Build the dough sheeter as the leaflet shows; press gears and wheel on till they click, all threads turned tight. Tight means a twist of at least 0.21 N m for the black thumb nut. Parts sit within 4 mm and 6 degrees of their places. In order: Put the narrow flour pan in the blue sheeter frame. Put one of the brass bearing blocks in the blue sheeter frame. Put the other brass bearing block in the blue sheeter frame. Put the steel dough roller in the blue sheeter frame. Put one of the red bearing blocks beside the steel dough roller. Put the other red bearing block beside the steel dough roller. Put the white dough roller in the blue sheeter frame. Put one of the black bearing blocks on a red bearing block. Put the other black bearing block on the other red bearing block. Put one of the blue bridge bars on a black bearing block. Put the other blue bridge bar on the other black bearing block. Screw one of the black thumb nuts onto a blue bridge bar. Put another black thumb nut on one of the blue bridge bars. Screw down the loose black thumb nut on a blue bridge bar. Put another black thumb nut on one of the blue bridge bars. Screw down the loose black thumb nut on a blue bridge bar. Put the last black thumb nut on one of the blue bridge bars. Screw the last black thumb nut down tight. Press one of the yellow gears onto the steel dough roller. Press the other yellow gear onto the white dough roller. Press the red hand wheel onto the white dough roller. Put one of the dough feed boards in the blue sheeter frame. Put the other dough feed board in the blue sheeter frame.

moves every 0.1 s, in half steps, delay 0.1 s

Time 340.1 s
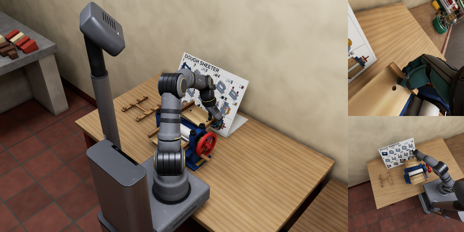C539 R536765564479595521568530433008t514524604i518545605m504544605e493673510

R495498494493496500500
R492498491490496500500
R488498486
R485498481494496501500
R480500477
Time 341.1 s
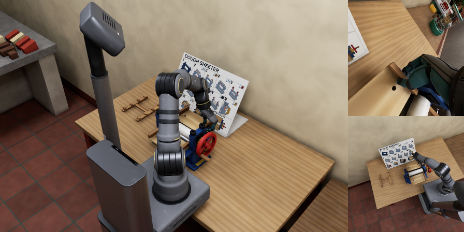C539 R529765557478597514570526434008t514524604i518545605m504544605e491671506

R494500491
hold
R500498497
hold
hold
hold
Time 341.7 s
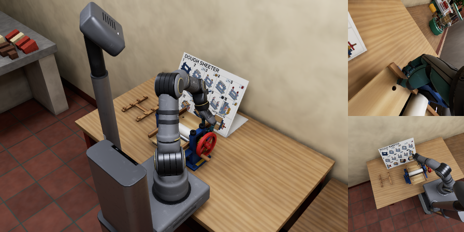C539 R528766556478597514570526434008t514524604i519545604m505545605e490670505

hold
R500500500499498502500
R500502500498498503500i498493498m499490495
R500504500
R501506498
R501506498i500491497
R501508498
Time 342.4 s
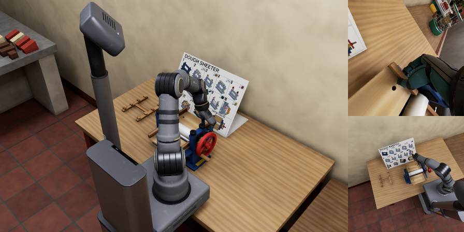C539 R527766556477596512571526434008t513524604i517545605m504544605e490671506

R501508498
R501508498
R501510498500500503500
R502512497502500504500
R504514498504500505500
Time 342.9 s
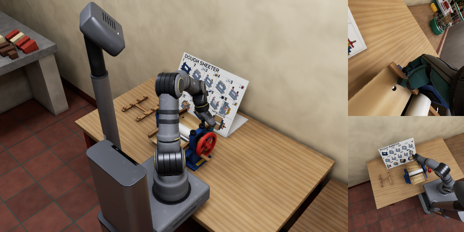C539 R527768556476596513570526434008t513524604i519545606m504544605e491671507

R502514497
R501514498505500504500
hold
hold
R502498501498500499500
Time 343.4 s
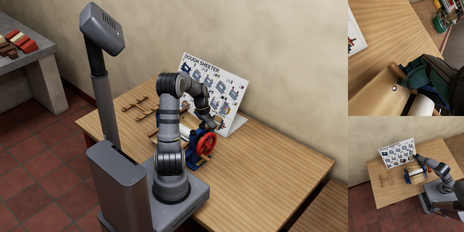C539 R527771555473595516569530435008t513524604i519545606m504544605e491671507

hold
hold
hold
R501498498
hold
